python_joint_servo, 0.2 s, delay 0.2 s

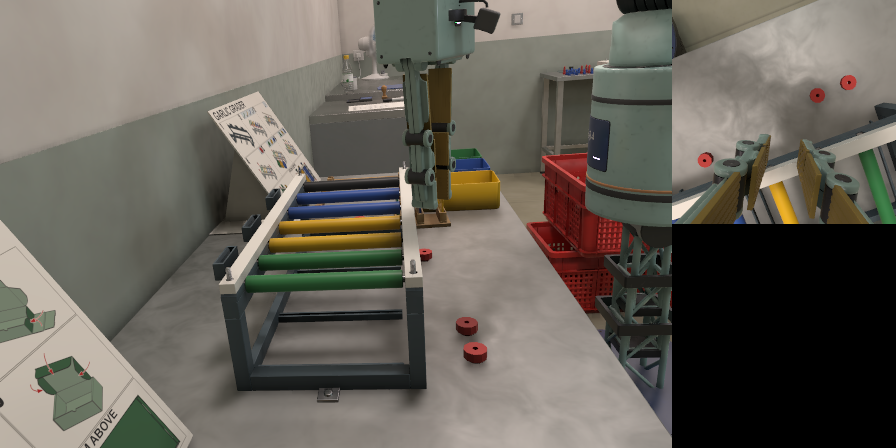R joints -49 45 98 0 37 78, 560 609 180, 0 -1 -100, 48 88 -1, 33. Torso joints 235. Base. Camera 599 1302 372, 13 -94 -32, -99 -10 -9
arm.servo_j([-0.857, 0.789, 1.712, -0.006, 0.648, 1.359])
arm.gripper.move(0.033)
torso.move(0.235)
base.move(0.000, 0.000, 0.000)

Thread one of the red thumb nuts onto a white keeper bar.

arm.servo_j([-0.903, 0.839, 1.670, 0.007, 0.634, 0.837])
arm.gripper.move(0.037)
